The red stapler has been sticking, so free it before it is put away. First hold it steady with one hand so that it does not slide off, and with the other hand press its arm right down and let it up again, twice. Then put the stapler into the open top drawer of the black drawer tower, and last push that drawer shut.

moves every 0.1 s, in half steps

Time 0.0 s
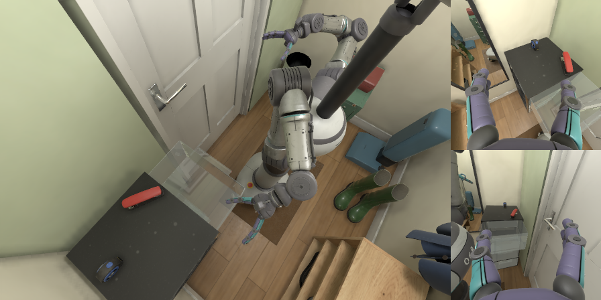C568 R543629399419507442442479579083t500450596i508549597m492549597e629645436 L509631260422550461461510591083t500550596i508451597m492451597e537596330

hold
L485510506501500496500t500496500i500504500m500504500e475506503
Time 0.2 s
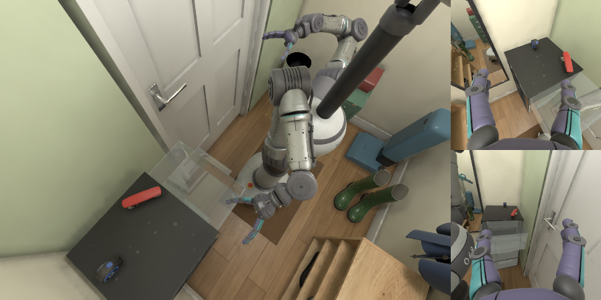C568 R543629399419507442442479579083t500450596i508549597m492549597e629645436 L509631260422550461461510591083t500550596i508451597m492451597e537596330

L460526517504502488500t500493500i500507500m500507500e443514512
L439542527506502482500t500490500i500510500m500510500e433524519
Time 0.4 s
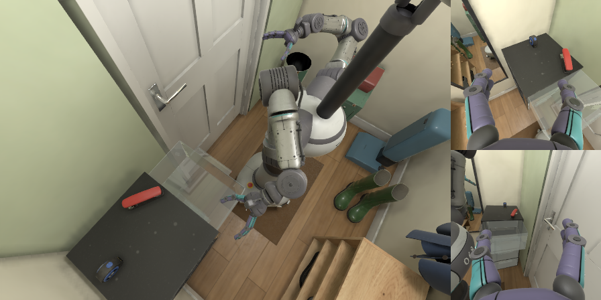C568 R543629399419507442442479579083t500450596i508549597m492549597e629645436 L503635262425555463462511592078t500545596i508456597m492456597e532598331

L427552533509502482500t500489500i500511500m500511500e437530527
L425556536509502484500t500491500i500507500m500507500e443536529
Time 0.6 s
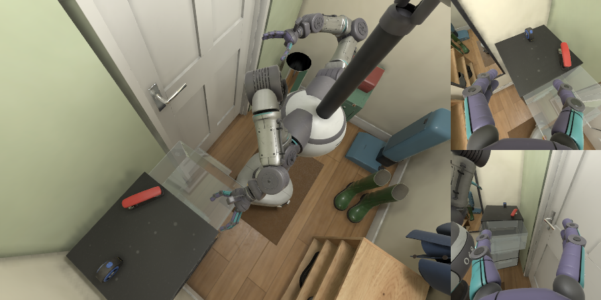C568 R543629399419507442442479579083t500450596i508549597m492549597e629645436 L497639265428560464463510592068t500540596i508461597m492461597e525601334

L424558538509500484500t500491501i500508501m500508501e447540530
L424560538508500486500t500505500i500500499m500500499e451544531
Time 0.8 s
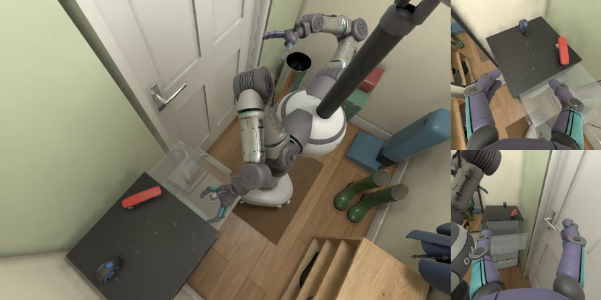C568 R543629399419507442442479579083t500450596i508549597m492549597e629645436 L487647270432566467464509593057t500534597i508466597m492466597e519605337

L425560539508498489500t500504500i500502500m500502500e454546531
L427560540510498490500t500501499e461548528
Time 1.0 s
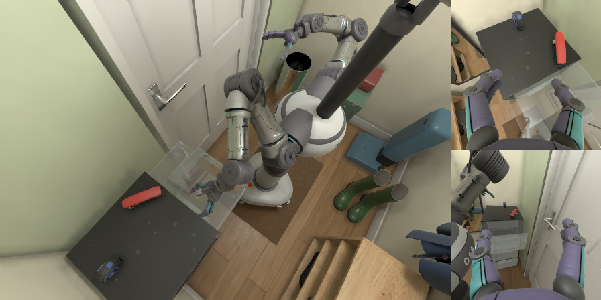C568 R543629399419507442442479579083t500450596i508549597m492549597e629645436 L479654274436570469463508593062t500539597i508465597m492465597e514610341

L427562540509498492500t500496499e470540523
L427562540509498492500t500488500i500509500m500509500
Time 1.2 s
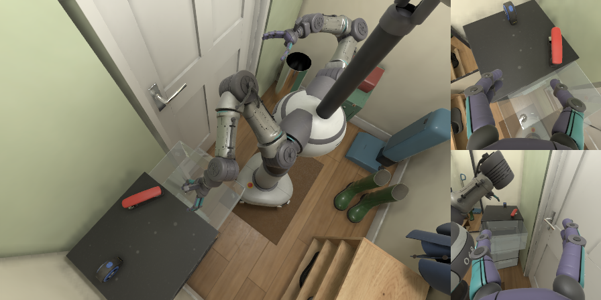C568 R543629399419507442442479579083t500450596i508549597m492549597e629645436 L471661279438573471463506593058t500536596i508466597m492466597e511615343

L427560540509496492500t500475497i500520498m500520498
L427560540508496493500t500498500i500502500m500502500
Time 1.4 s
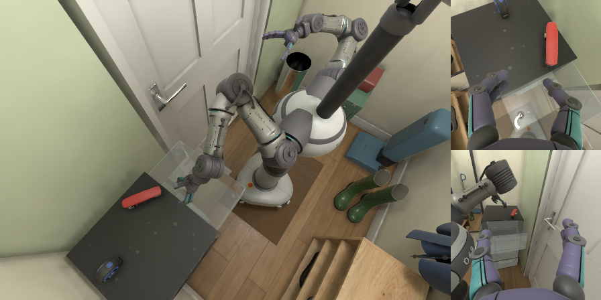C568 R543629399419507442442479579083t500450596i508549597m492549597e629645436 L465666282440575472462504592043t500527596i508473597m492473597e508619345

L427562540509496494500t500507500i500494500m500494500
L431560538509496494500t500513500e474544505
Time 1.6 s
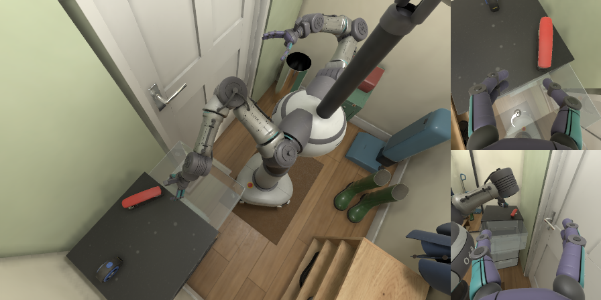C568 R543629399419507442442479579083t500450596i508549597m492549597e629645436 L455674287443578474460502592047t500530597i508471597m492471597e505624346

L436554534508498496500e476542502
L445546529506498495500e478536499
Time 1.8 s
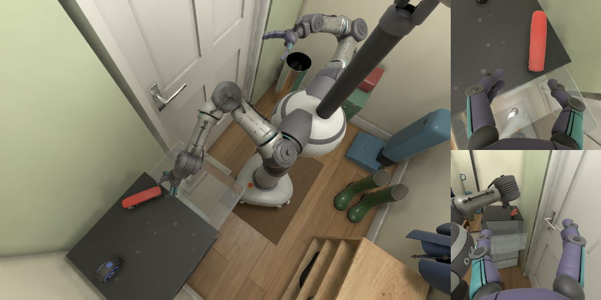C568 R543629399419507442442479579083t500450596i508549597m492549597e629645436 L449680291445580476459500591054t500534596i508468597m492468597e502628346

L453538525505498496500
L470526517504498498500
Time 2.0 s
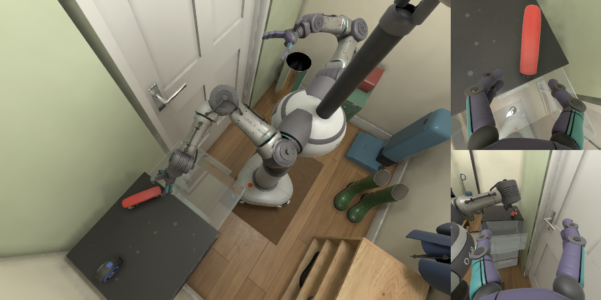C568 R543629399419507442442479579083t500450596i508549597m492549597e629645436 L445683293446581476459499591055t500534596i508468597m492468597e500632346

Li500499500m500499500
L499500502
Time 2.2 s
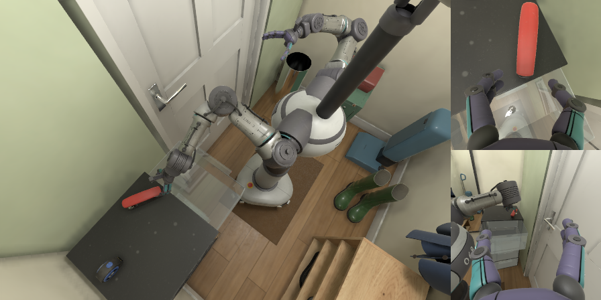C568 R543629399419507442442479579083t500450596i508549597m492549597e629645436 L444685294446581477458498591055t500534596i508467597m492467597e499633345

L500498500
hold
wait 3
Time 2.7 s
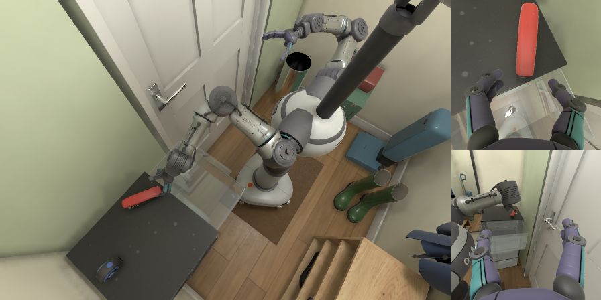C568 R543629399419507442442479579083t500450596i508549597m492549597e629645436 L444685294446581477458498591056t500534596i508467597m492467597e499633345

L489528494t500498500i500501500m500501500
L478556489500500497500t500496500i500502500m500502500
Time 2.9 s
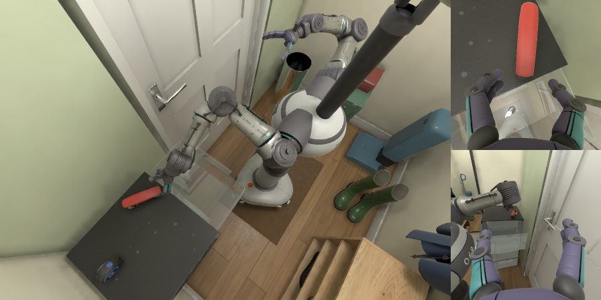C568 R543629399419507442442479579083t500450596i508549597m492549597e629645436 L443687294446581477458498591056t500534596i508467597m492467597e498634345

L474564485t500486500i500509500m500509500
L474558488t500499500i500502500m500502500
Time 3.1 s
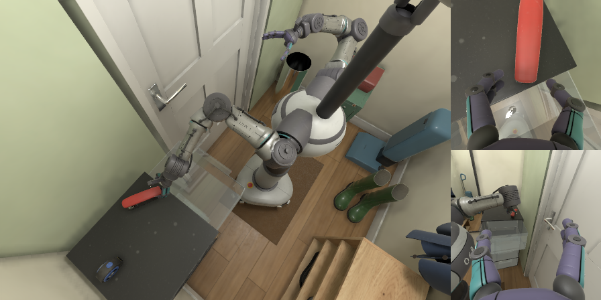C568 R543629399419507442442479579083t500450596i508549597m492549597e629645436 L440694292447582477458499591049t500529596i508469597m492469597e495638342

L479548491t500494500i500506500m500506500e481540485
L485536494t500504500i500499500m500499500
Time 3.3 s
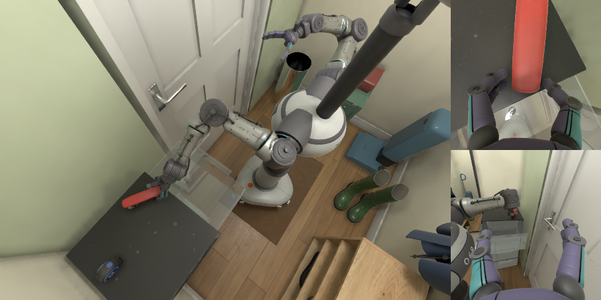C568 R543629399419507442442479579083t500450596i508549597m492549597e629645436 L438698291447582477458499591044t500527596i508472597m492472597e493642340

L491518496t500504500i500498500m500498500
hold
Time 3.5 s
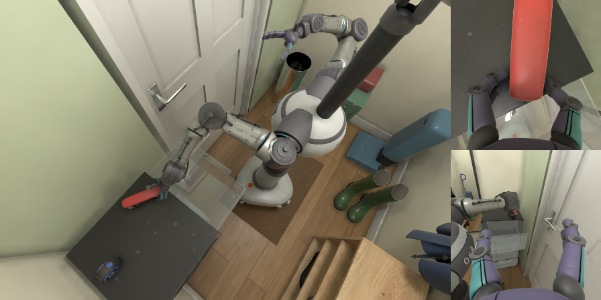C568 R543629399419507442442479579083t500450596i508549597m492549597e629645436 L436702290447582477458499591045t500528596i508472597m492472597e492644339

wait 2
Lt500498500i500501500m500501500
L500500500t500495500i500504500m500504500
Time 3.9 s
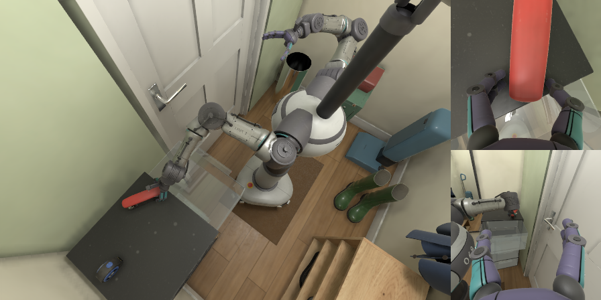C568 R543629399419507442442479579083t500450596i508549597m492549597e629645436 L436702290447582477458499591049t500530596i508470597m492470597e492644339

hold
Lt500496500i500504500m500504500
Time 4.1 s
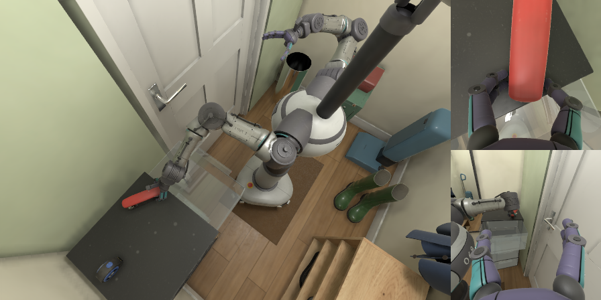C568 R543629399419507442442479579083t500450596i508549597m492549597e629645436 L436702291447582477458499591044t500527596i508473597m492473597e492644339

Lt500495500i500505500m500505500
Lt500495500i500505500m500505500
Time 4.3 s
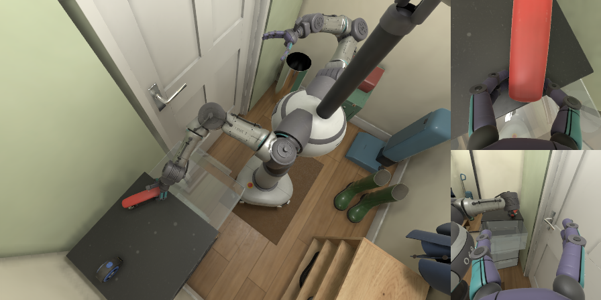C568 R543629399419507442442479579083t500450596i508549597m492549597e629645436 L436702291447582477458499591040t500525596i508475597m492475597e492644339

Lt500495500i500505500m500505500
Lt500495500i500505500m500505500
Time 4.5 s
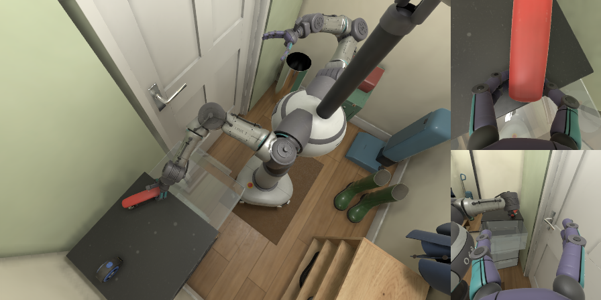C568 R543629399419507442442479579083t500450596i508549597m492549597e629645436 L436702291447582477458499591034t500522596i508477597m492477597e492644339

Lt500495500i500506500m500506500
Lt500495500i500506500m500506500
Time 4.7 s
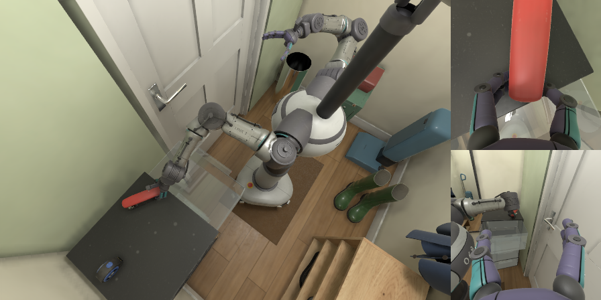C568 R543629399419507442442479579083t500450596i508549597m492549597e629645436 L436702291447582477458499591027t500519596i508481597m492481597e492644339

Lt500495500i500506500m500506500
Lt500493498i500506498m500506498
Lt500479490i500516493m500517493
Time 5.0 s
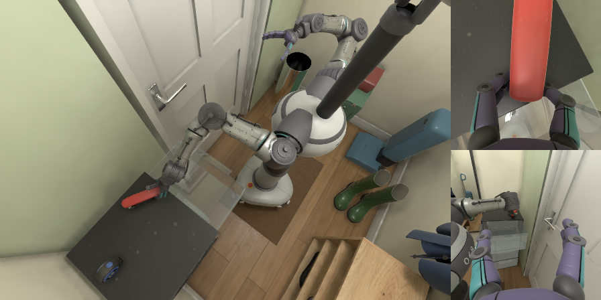C568 R543629399419507442442479579083t500450596i508549597m492549597e629645436 L436702291447582477458499591025t500519597i508482598m492482598e492644339

Lt500468479i500526487m500526487
Lt500466475i500528485m500529484
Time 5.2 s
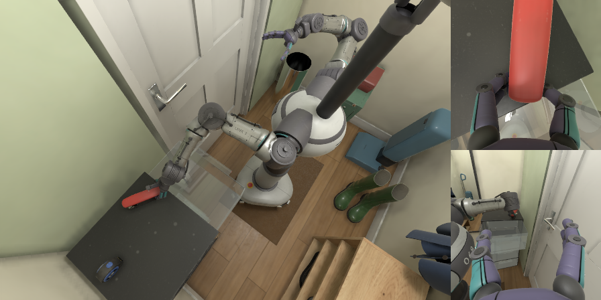C568 R543629399419507442442479579083t500450596i508549597m492549597e629645436 L436702291447582477458499591022t500516595i508483597m492483597e492644339

L501500498i500529485m500529485
hold
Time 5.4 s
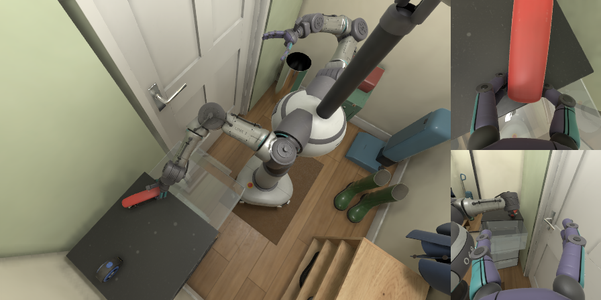C568 R543629399419507442442479579083t500450596i508549597m492549597e629645436 L436702290447582477458499591022t500516595i508483597m492483597e492644339

Lt500468477
L500502500m500529484
hold
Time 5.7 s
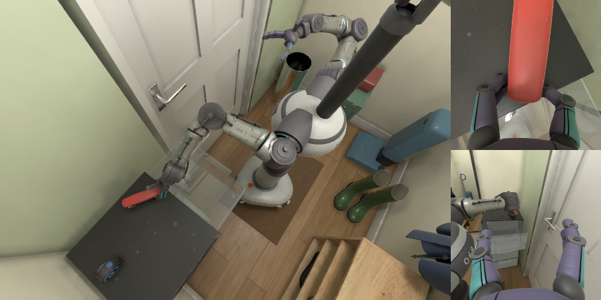C568 R543629399419507442442479579083t500450596i508549597m492549597e629645436 L436702290447582477458499591022t500516595i508483597m492483597e492644339

L498502499
hold
hold
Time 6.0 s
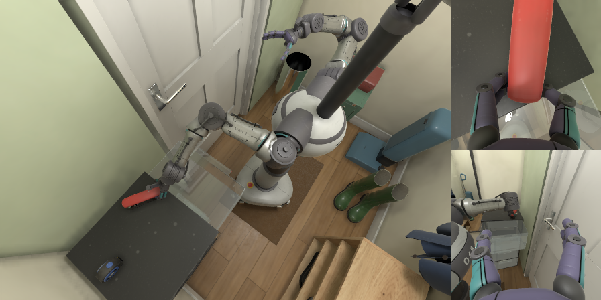C568 R543629399419507442442479579083t500450596i508549597m492549597e629645436 L436702290447582476458499591022t500516595i508483597m492483596e492645339

R488508496506500505500t500502500i500499500m500499500 L500474500
R476516492510498510500t500505500i500495500m500495500 L503446500502502501500
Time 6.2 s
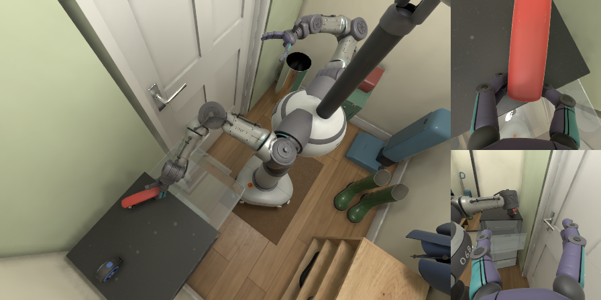C568 R542630399419507442442477578083t500451596i508549597m492549597e628645436 L436700290447582476458499591022t500516595i508483597m492483596e492643339

R466524489516498515500t500511504i500492503m500492503 L514426505502512501500
R458530489521498519500t500501500i500500499m500500499 L529422512500524500500e523450513
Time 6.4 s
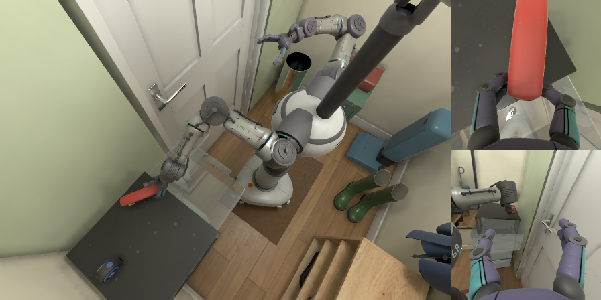C568 R538633397419506441443467575076t500457598i508544598m492544598e625643438 L438690291446582480464498593022t500516595i508483597m492483596e494637340

R452534487521498521500t500501500i500499500m500499500 L539438515499532502500i500530483
R449536484521496521500t500513501i500489501m500489501 L542460517499536502500
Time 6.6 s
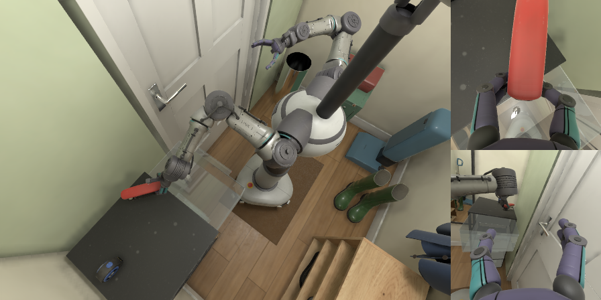C568 R532637395419504441445457572077t500456597i508544597m492544597e620642439 L443685293443581487476499597022t500516595i508483597m492483596e497633341

R447536480524496521500t500497498i500501499m500501499 L542472517500538500500
R448536476523496523500t500501500i500499500m500499500 L542476517500538500500
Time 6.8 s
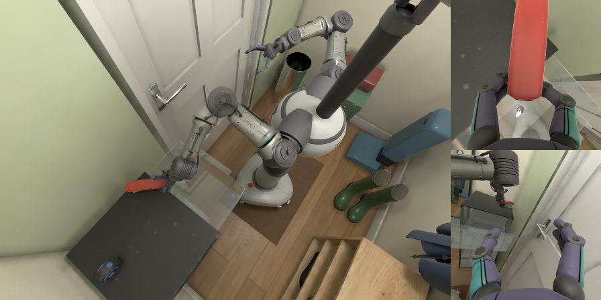C568 R527641393420503440448447567069t500460598i508540598m492540598e613642442 L447682295442582495490499599022t500516595i508483597m492483596e499629342

R449536471523498523500t500493497i500505498m500505498 L542478517500538500500
R450536470523498523500t500497499 L545480517500540500500e513478500
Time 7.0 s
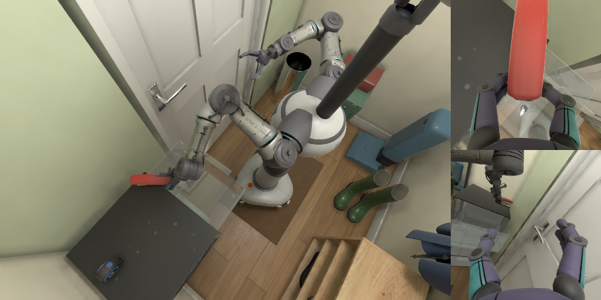C568 R521645390420501439452437561074t500457597i508543597m492543597e606644443 L452680297442582503504499600022t500516595i508483597m492483596e500626342

R449534464524496521500i500502499m500502499 L545480517500540500500
R447536460524496521500 L542480517500538500500
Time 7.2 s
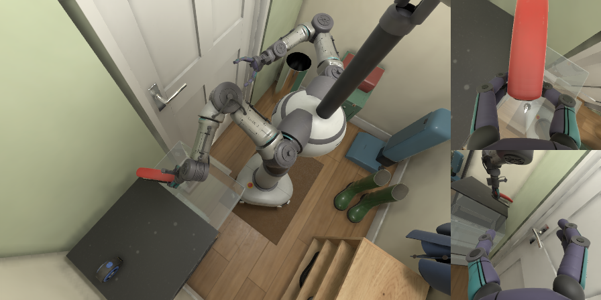C568 R517647387421501438455430556077t500456596i508544597m492544597e597646444 L455679299443582510515499599022t500516595i508483597m492483596e502624342

R447536454521498521500 L542480517500538500500
R447536450521498521500 L544480515499538502500
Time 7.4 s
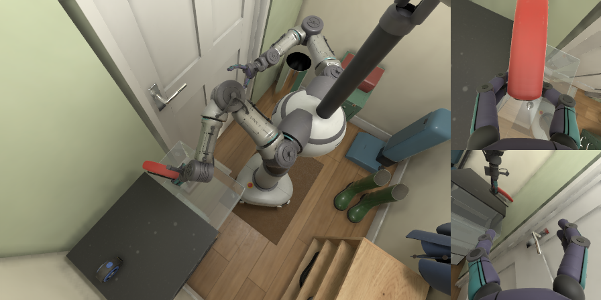C568 R510652381422499438462421548077t500455596i508544597m492544597e589648443 L461676301445582519532499595022t500516595i508483597m492483596e503621341

R447536444523496523500 L545478517500538500500
R445534440523496523500 L544478518500538500500e513480492
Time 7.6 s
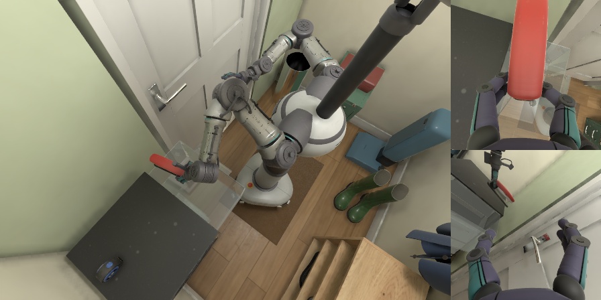C568 R504656375423498436469414540077t500455596i508544597m492544597e580650441 L466674303449582527545499589022t500516595i508483597m492483596e505618340

R446534436523496520500 L542480517500538500500e512482494
R448534433521496519500 L542480517500538500500e515482494
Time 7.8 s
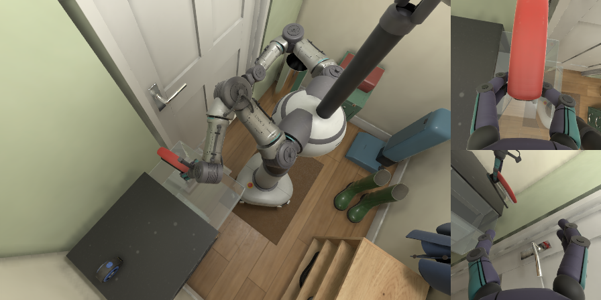C568 R499659369424498435473410535077t500455596i508544597m492544597e571652437 L469672305452582532555500584022t500516595i508483597m492483596e506616340

R451532433520498520500 L542480517500538500500
R454530432518498519500 L542478517500538500500
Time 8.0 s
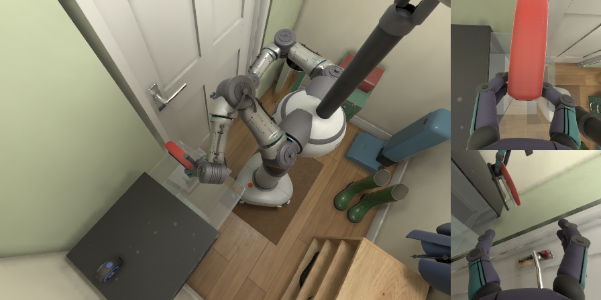C568 R493663360425497434482405526077t500455596i508544597m492544597e563654431 L475670307458582540568500573022t500516595i508483597m492483596e508614339

R456526436518498516500 L541480516502536501500
R461524443516498515500 L538482513502534501500
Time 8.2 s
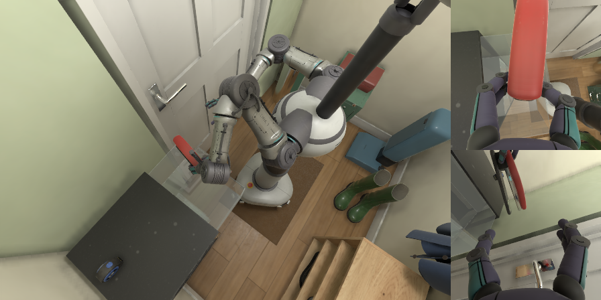C568 R488666353426497433487403519077t500455596i508544597m492544597e556655425 L479668309463581545578500563022t500516595i508483597m492483596e511611338

R469520451513498512500 L533484513500530500500
R475516461510498510500 L526486512500524500500
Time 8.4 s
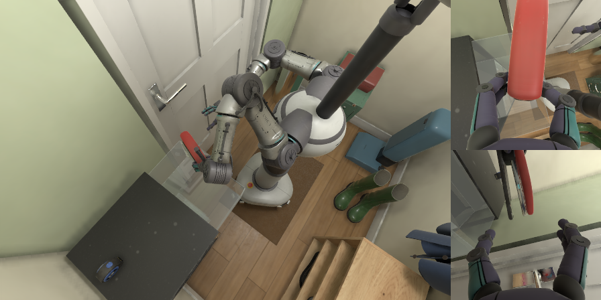C568 R485668348426496432491402515077t500455596i508544597m492544597e552657420 L483666310469582549584500555022t500516595i508483597m492483596e512610338

R484508478 L515492506
L504496501500504500500
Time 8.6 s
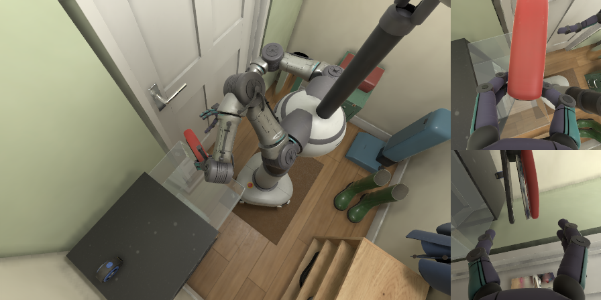C568 R483669346427496432493401513077t500455596i508544597m492544597e550658417 L484666311470582550586500552022t500516595i508483597m492483596e514609338

hold
R502500501
hold
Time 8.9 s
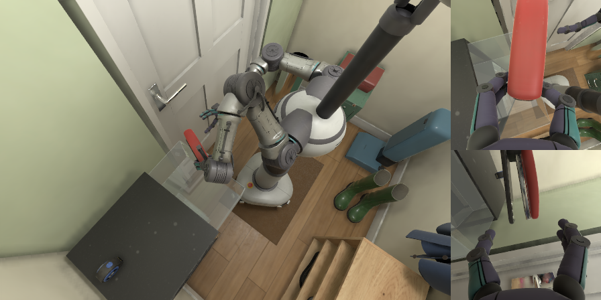C568 R483669347427496432493401513077t500455596i508544597m492544597e550658417 L484666311470582549586500551022t500516595i508483597m492483596e514609338

hold
R482502481498502499500
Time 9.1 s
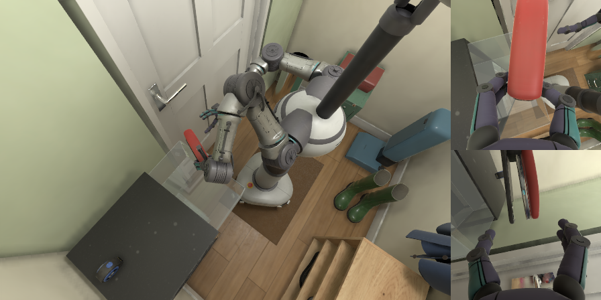C568 R483669346427496432493401514077t500455596i508544597m492544597e550658417 L484666311470582549586500551022t500516595i508483597m492483596e514609338

R463504462495504496500
R455504453
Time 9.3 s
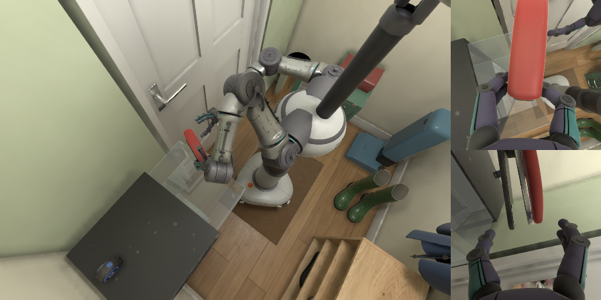C568 R478670341426496433491402515077t500455596i508544597m492544597e547659412 L484666311470582549586500551022t500516595i508483597m492483596e514609338

R457500457
R465498466
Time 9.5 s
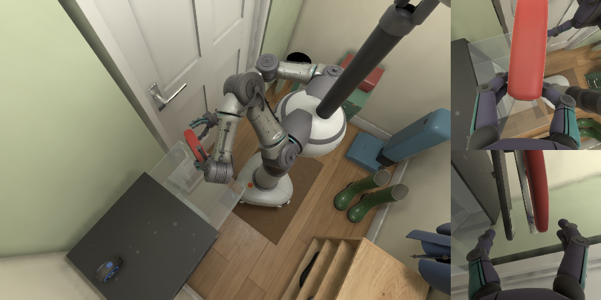C568 R474670337426496433491402516077t500455596i508544597m492544597e544661406 L484666311470582549586500551022t500516595i508483597m492483596e514609338

R474498475
R484498485
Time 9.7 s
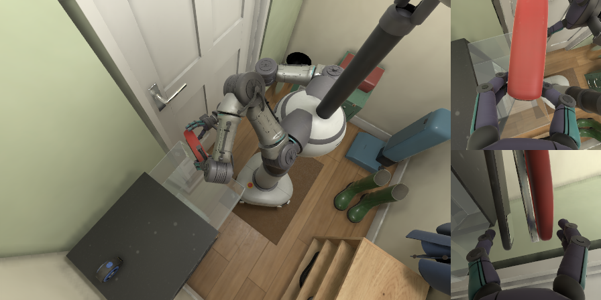C568 R471669335426496433491402516077t500455596i508544597m492544597e543662402 L484666311470582549586500551022t500516595i508483597m492483596e514609338

hold
hold
R502500501 Lt500468478i500530482m500529485
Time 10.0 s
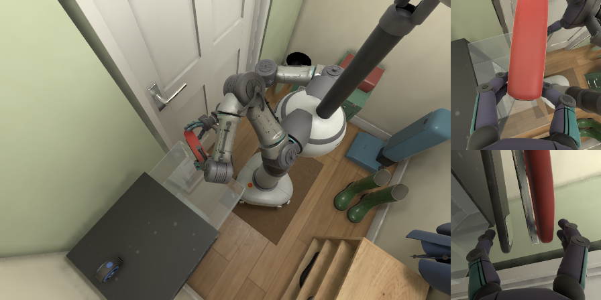C568 R471669335425496433491402516077t500455596i508544597m492544597e543663401 L484666311470582549586500551022t500516595i508483597m492483596e514609338

hold
Rt500502500i500498500m500498500
Rt500505500i500495500m500495500
R501502498i500495500m500495500
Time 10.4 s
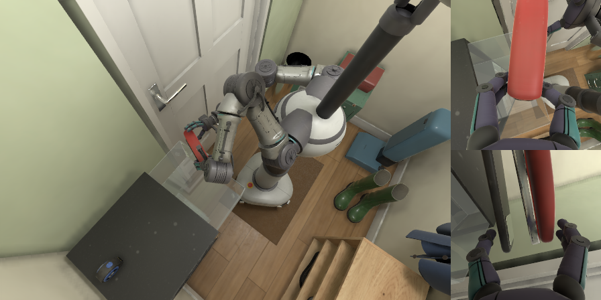C568 R471669335425496433491402516074t500457596i508542597m492542597e543663401 L484666311470582549586500551022t500516595i508483597m492483596e514609338

Rt500504500i500495500m500495500
R500502500i500495500m500495500
